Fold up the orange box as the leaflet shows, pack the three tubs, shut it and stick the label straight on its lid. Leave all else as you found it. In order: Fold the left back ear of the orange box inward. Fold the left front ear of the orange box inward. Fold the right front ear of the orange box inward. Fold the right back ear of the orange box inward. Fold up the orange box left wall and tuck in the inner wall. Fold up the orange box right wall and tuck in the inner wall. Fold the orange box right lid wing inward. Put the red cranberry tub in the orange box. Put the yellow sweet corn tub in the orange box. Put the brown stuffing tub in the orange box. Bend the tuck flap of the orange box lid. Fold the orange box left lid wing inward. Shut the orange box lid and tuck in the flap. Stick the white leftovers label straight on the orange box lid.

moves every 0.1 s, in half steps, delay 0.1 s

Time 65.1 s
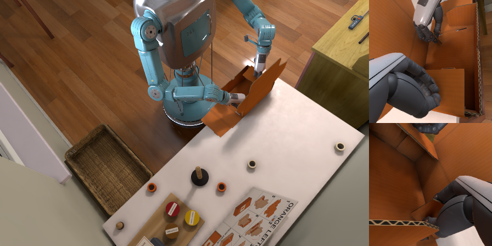C563 R540798414526596490596475511000t512542622i522553626m504554625e437773431 L562780457503598521515479597015t515469624i521440624m504438623e566760532

L516510495498536499500i500488502m499488504
L514512495498534499500i500489502m499488504
L512514494500534500500i500490502m500489504
L511514496500534500500m500489504
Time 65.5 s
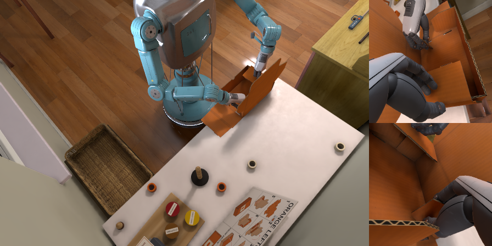C563 R540798414526596490596475511000t512542622i522553626m504554625e437773431 L564780456510598517542481589028t515475624i521431625m504433624e568758532

L512514494498534499500i500493501
L511516496498530496500
L509516494498526496500i500496501m500490503
L508514496498522496500i500498501
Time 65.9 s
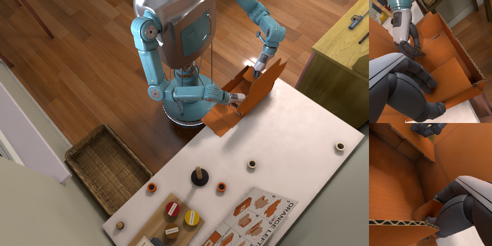C563 R540798414526596490596475511000t512542622i522553626m504554625e437773431 L566781455515598512558482580031t515475624i521428626m504431625e570756531

L508514496497522498500i500499501m499491503
L508516496495522496500i500500501
L508516496496520495500i500501500m499496502
L507514498498512496500i500501500m500498501
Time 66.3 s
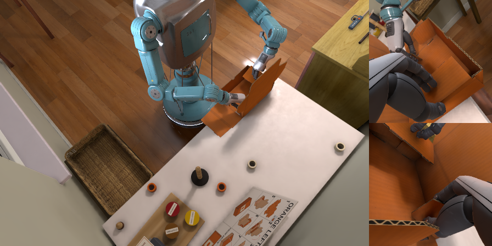C563 R540798414526596490596475511000t512543622i522553626m504554625e437773431 L566781454518598505570484570034t515475624i521428626m503424628e570755531

L508512499i500502499m500502499
Li500503499m500503499
Lm500504499
Li500504499m501505498
L509514502499500502500t500504500i499500499m501500498
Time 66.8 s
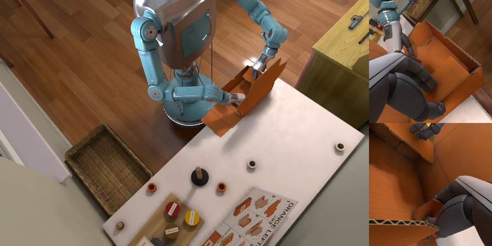C563 R540798414526596490596475511000t512543622i522553626m504554625e437773431 L566781454518598504571484569033t515475624i522428626m504427627e570755531

L515520503489502512500
L518528506485500514500m500498500
L514536505486500502500
L509544502488498486500t500496500i500503501m500505500
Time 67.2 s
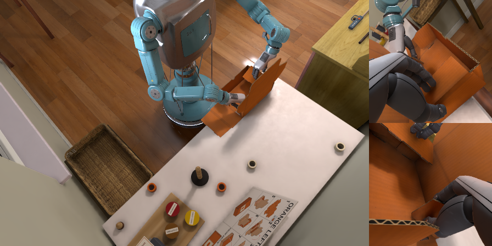C563 R539798414526596490596475511000t512543622i522553626m504554625e437773431 L567783455511599493572497569037t515479624i521427624m504427625e569758537

L507554490487496470500t500496500i500502501
L513564482485496464500
L526576482483496463500t499500500i500501502
R506506495502500501500 L509506494502500501500t499498499i500500502
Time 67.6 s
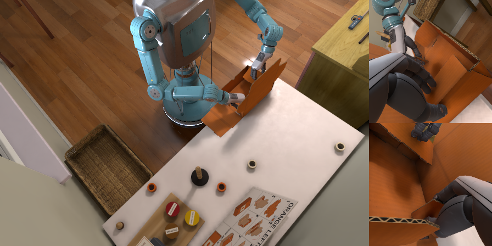C563 R539798414526596490596475511000t512543622i522553626m504554625e437773431 L566784451529593477571496571039t517483625i521428623m504432625e567762542

L510502500510500510500t498497499
L504508495
L496506502502500494500i500505500
Li500501500
